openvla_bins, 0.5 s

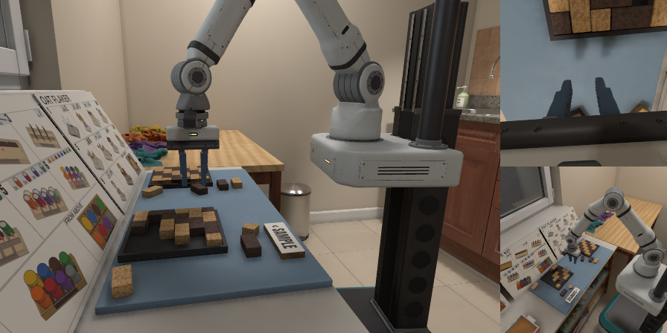R -126 30 734, -1 97 23, -98 4 -21, 31. Camera 278, 1 -97 -23

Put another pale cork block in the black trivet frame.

169 111 203 128 128 128 73
